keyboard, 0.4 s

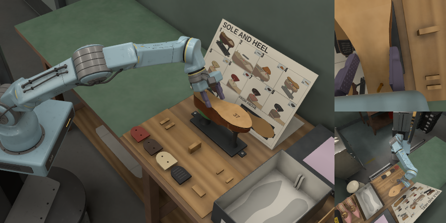R 146 932 915, 39 78 -49, -78 0 -62, 51. Base. Camera 1073, 0 73 68, 100 0 0

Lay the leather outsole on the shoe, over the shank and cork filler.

> z15
